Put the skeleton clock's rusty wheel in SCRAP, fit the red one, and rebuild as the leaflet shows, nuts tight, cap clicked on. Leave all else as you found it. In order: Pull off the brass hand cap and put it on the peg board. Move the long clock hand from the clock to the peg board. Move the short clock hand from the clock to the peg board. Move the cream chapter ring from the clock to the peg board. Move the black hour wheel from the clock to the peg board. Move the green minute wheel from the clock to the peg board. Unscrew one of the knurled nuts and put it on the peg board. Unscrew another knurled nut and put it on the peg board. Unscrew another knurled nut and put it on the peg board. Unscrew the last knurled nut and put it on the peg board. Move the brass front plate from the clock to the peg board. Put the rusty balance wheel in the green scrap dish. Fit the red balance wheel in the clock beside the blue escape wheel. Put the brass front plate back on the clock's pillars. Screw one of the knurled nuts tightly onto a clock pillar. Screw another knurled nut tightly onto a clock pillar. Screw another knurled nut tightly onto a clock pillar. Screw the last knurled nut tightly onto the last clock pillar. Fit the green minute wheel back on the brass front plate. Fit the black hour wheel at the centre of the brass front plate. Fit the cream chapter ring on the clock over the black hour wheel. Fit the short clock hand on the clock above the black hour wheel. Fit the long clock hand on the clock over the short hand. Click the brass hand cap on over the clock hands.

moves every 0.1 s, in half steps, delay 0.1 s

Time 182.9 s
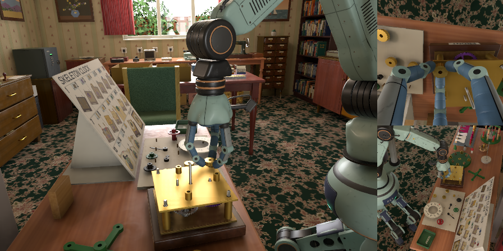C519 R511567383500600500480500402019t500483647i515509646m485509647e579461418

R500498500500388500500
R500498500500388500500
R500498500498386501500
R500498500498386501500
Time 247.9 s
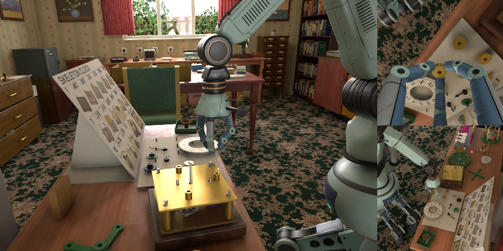C519 R516572417500600500405500469019t500482646i515508646m484509646e584458428

R491414475500400500500t500511495i486493493m513492493
R483424455500396500500t500512495i484492492m515491492
R473452433500398500500t500512494i484492491m516491491
R468476418500396500500
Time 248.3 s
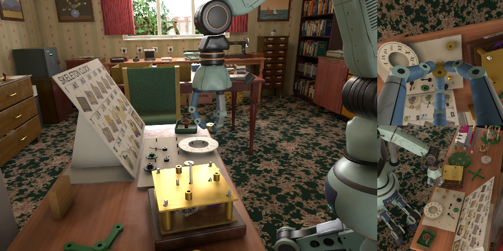C519 R513555410500600500452500413019t500483646i514508646m484509646e591455428

R466492409500394500500
R465498408500396500500
R465500408498396501500
R465502408498394501500
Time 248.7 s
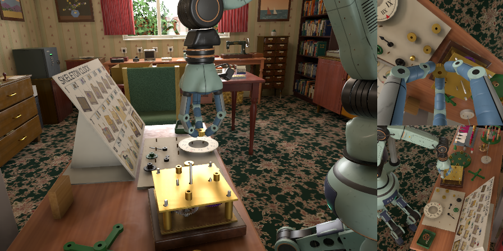C519 R506553390501600501528501404018t500483646i514508646m484509646e582459422

R465502408498392501500
R465500408498394501500
R465500408498394501500
R466500405498394501500
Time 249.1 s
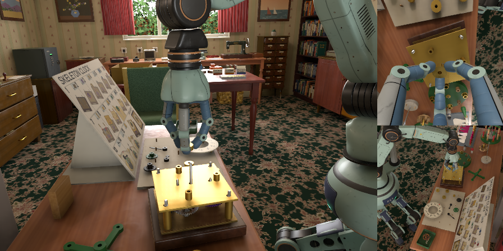C519 R498553370500600501588500453018t500483646i514508646m484509646e572465412

R465506408498394501500
R468512413498398501500
R476522438498420501500
R486528465498446501500
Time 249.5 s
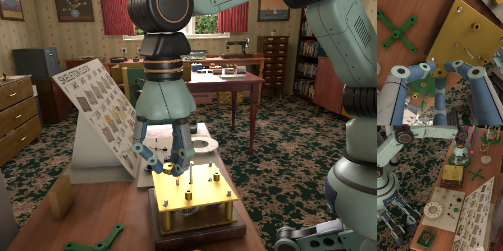C519 R491555351501600501596499527018t500483646i514508646m484509646e563476400

R495520487498474501500
Rt500510496i487493493m514492493
R500500500t500508497i489494494m511493494
hold
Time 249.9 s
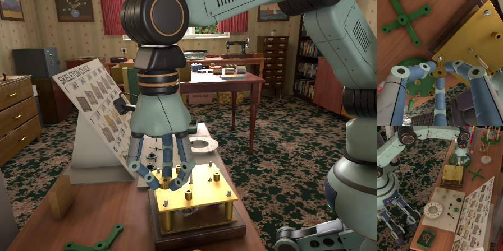C519 R490559348500600500590499543019t500483646i514508646m484509646e561480396

hold
R499502503m512494494
R499504503
R499506503
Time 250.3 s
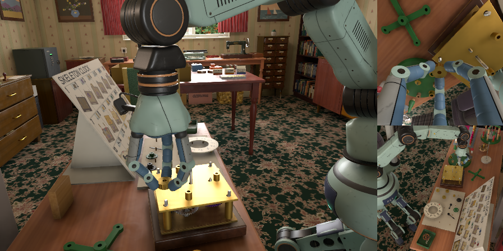C519 R490559348500600500590500543019t500482646i514508646m484509646e561480397

R498510501
R500510500
R500510500
R500510500
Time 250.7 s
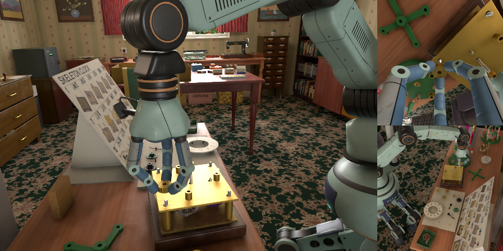C519 R489561349500600500590500543019t500482646i514508646m484509646e560480397

R500510500
R500510500
R500510500
R500510500
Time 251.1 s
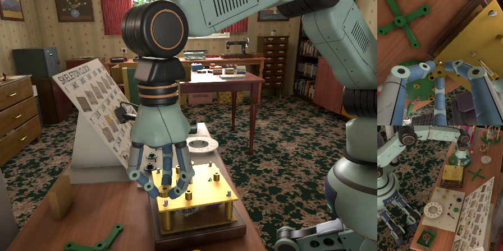C519 R489563349500600500590500543019t500482646i514508646m484509646e560480396

R500510500
R500510500
R500510500
R500510500
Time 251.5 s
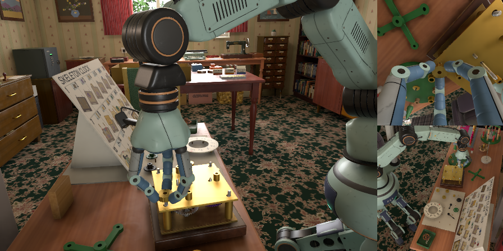C519 R489566349500600500590500543019t500482646i514508646m484509646e559481396

R500510500
Ri490495495
R500502500
hold
